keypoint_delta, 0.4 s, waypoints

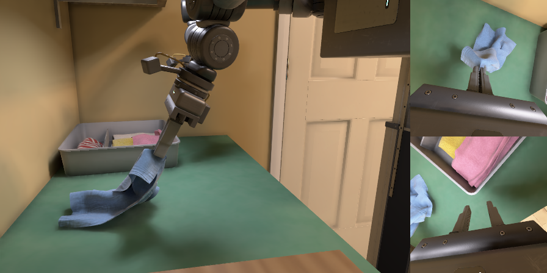R -51 135 857, -15 99 -3, 36 9 93, 37. L -82 154 533, -46 89 -2, -21 -9 97, 3. Base. Camera 301, 0 24 97, 100 0 0

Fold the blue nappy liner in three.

R521501481505496485520504466 L538446496512506512514507504 B500500500
